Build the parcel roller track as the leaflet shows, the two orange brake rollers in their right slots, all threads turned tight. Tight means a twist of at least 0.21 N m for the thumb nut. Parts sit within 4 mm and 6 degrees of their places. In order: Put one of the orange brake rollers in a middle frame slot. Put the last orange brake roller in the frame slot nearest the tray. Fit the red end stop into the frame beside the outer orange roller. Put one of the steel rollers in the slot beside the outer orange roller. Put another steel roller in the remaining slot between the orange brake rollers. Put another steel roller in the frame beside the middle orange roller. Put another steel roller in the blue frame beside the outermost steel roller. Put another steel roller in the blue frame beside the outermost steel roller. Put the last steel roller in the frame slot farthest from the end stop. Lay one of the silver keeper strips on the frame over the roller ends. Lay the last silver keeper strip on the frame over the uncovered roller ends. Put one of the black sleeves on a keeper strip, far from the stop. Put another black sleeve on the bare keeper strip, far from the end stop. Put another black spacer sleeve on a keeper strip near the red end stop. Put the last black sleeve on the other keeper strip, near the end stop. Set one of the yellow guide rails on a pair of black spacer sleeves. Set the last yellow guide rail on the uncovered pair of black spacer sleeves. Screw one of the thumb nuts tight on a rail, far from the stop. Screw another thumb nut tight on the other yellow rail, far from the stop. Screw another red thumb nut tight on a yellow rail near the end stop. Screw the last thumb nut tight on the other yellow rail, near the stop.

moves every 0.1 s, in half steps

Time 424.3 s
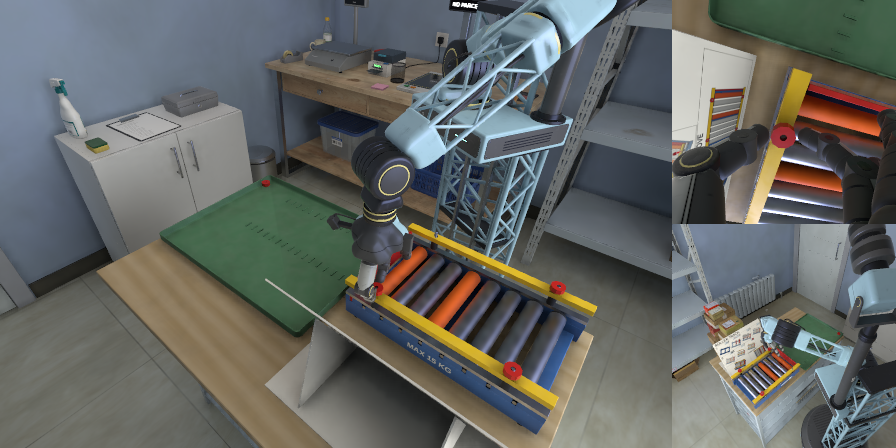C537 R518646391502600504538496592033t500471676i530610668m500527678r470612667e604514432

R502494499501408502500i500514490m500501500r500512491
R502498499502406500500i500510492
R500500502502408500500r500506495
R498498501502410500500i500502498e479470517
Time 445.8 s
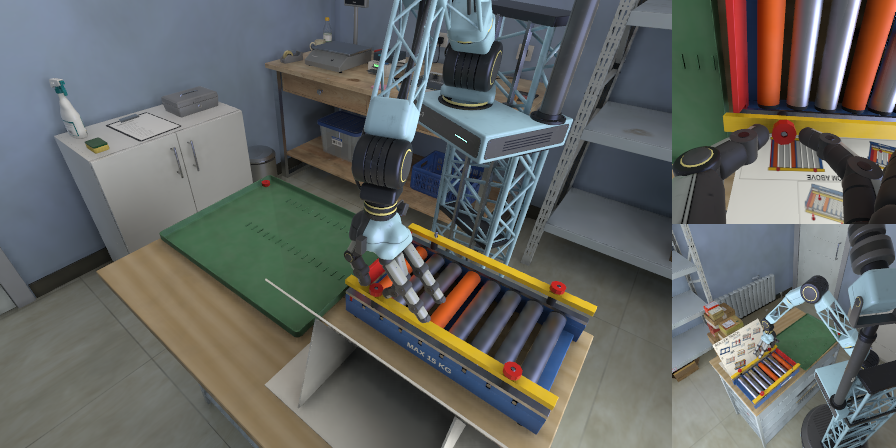C537 R519646391503600497583496445033t500471676i530625657m500527678r470625657e546489464

R498500500502396499500e452514517
R498502500502396500500
R500500498500396500500
R500500500500398498500
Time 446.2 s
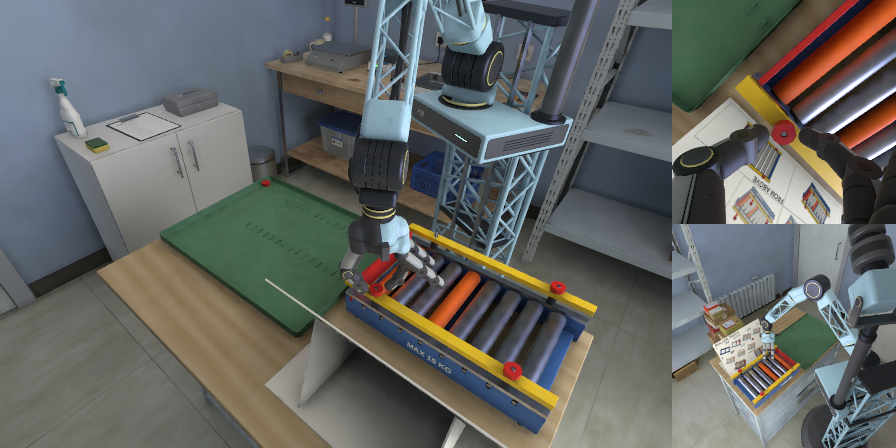C537 R518645391504600501598496521033t500471676i530625657m500527678r470625657e536493468

R500500500502398499500e462516513
R502504499502396500500
R502504499500406500500t500502500m500498500
R500502502500444500500t500505500m500495500
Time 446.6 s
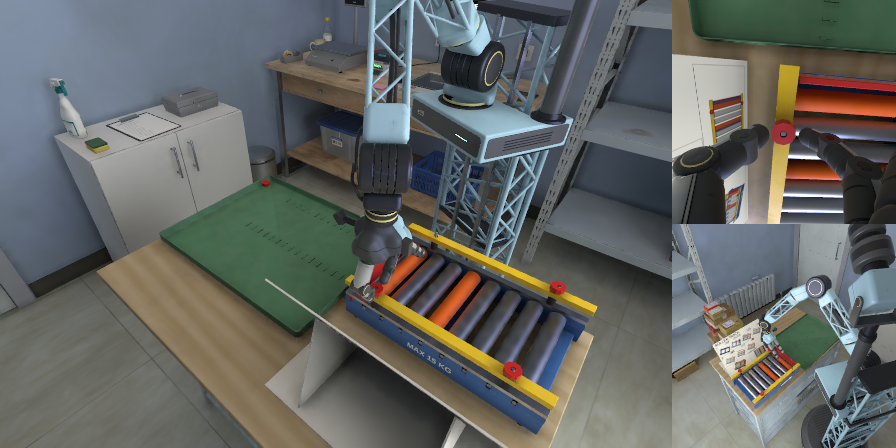C537 R519646391502600504556495583033t500471676i530625657m500527678r470625657e528496471

Rt500505500m500495500
Rt500501500m500499500
Rt500506498i500498502m500491497r500498502
Rt500511496i500494505m500484494r500494505
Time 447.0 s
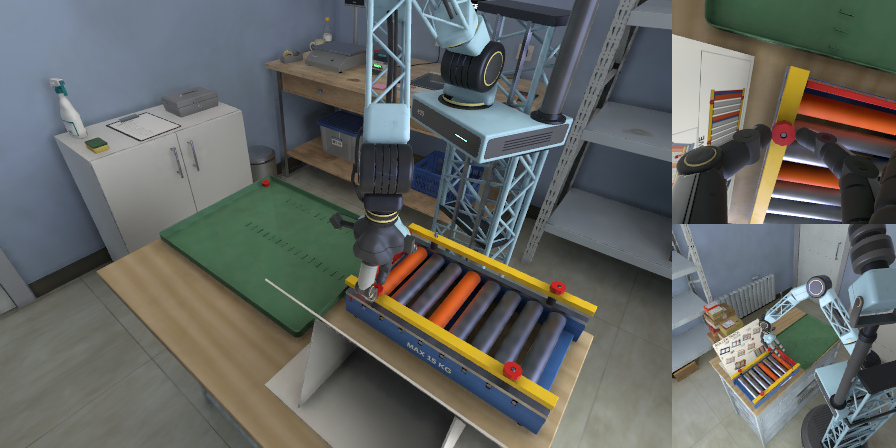C537 R518646391501600504549496587026t500474676i530625657m500524678r470625657e527497471

Rt500513496i500492507m500481493r500491508
Rt500513495i500492506m500482493r500492507
Rt500513496i500492506r500492506
Rt500512496i500492506m500483494r500492506
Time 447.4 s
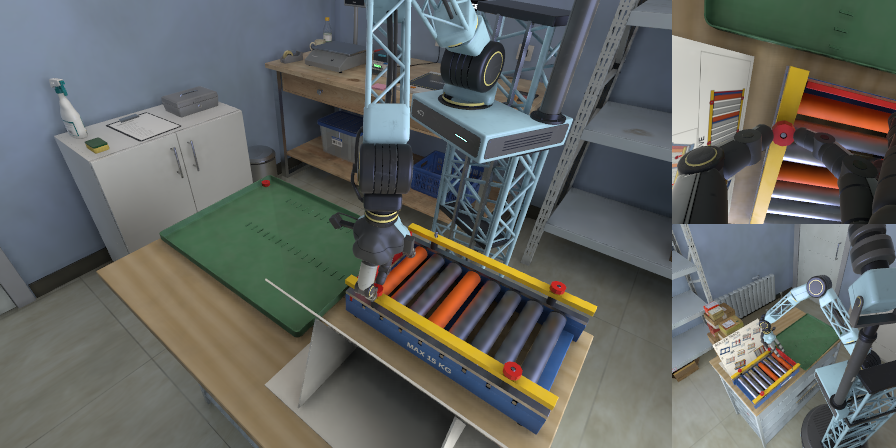C537 R518646391502600504549496587022t500476675i530615665m500521677r470614666e527497471

Ri500492505m500484494r500494504
R500500500500510500500t500511497i500492505
R500500502500548500500i500494504m500485495
R500500502498586500500i500493504r500497502
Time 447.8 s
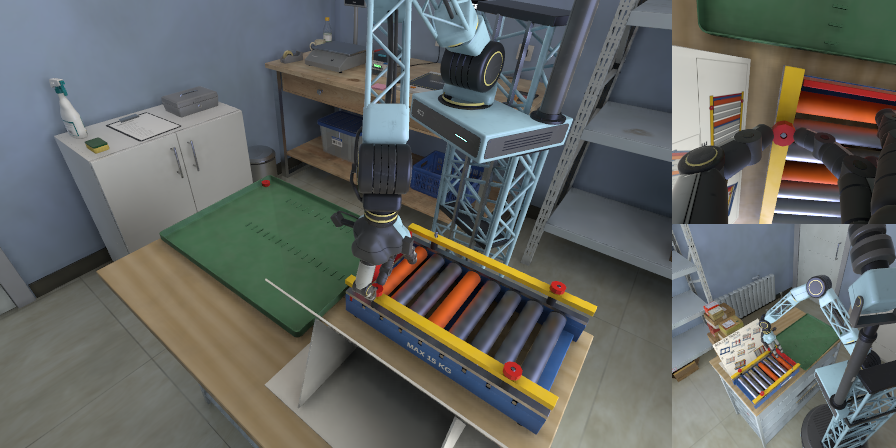C537 R518646391502600504562495578022t500476676i530606671m500521677r470608670e528496471

R500500502498602500500t500510497r500495503e541482484
R500500502498606500500t500509497i500497501m500487496r500496502
R500500500500606500500t500508497i500497501
R500500502500604500500i500497501m500488496r500498501
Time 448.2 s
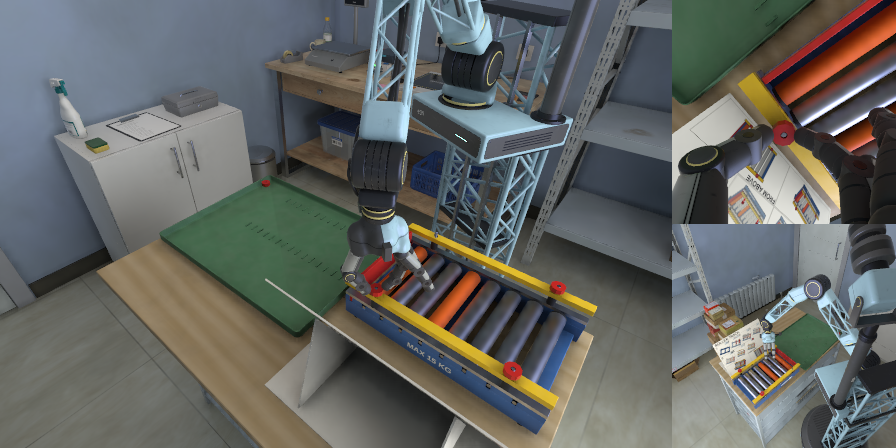C537 R518646391504600500599496510022t500476676i530600674m500522678r470603673e537492467

R500500502500604500500i500496502m500489496r500496502
R500500500498604500500t500507498i500496502
R500500500498604501500
R500500502500604502500m500487496r500497501e560490474
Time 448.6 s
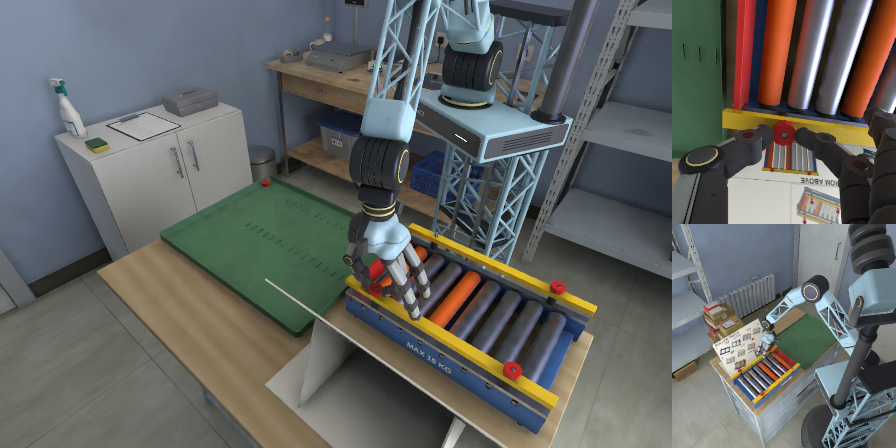C537 R518646391503600496577495436023t500476675i530596676m500522678r470600674e547490464

R500500500500604500500
R500498500498602500500i500499500r500497501
R498498501498600500500t500508497r500497501
R500500500500600500500e564504469
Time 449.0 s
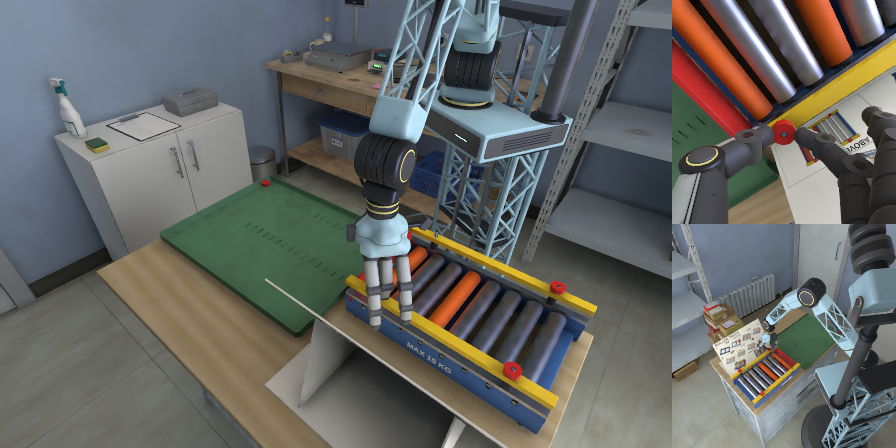C537 R519646391500600494510494401022t500476676i530594676m500522678r470596676e558488459

R500500500500598500500t500507498m500489496
R500500500500596502500
R500500502500596502500t500506498m500490497
R500500502500596500500m500491497
